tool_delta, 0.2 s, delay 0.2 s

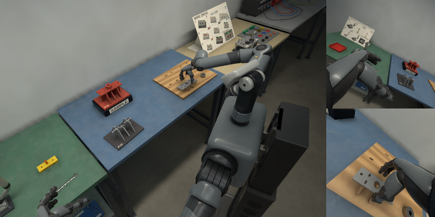R 129 904 1186, 4 99 -12, -72 11 69, 68, tips 17 4 124, 27 89 125, 6 89 125, -13 40 66. L -322 647 272, 27 50 82, 96 -9 -26, 96, tips 17 13 122, 29 -106 123, 6 -107 125, -18 -107 121. Base. Camera 954, -3 70 71, 100 4 0

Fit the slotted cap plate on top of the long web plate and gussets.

R499501507500500501499t500500500i500500500m500500500r500500499 L500500500 B500500500
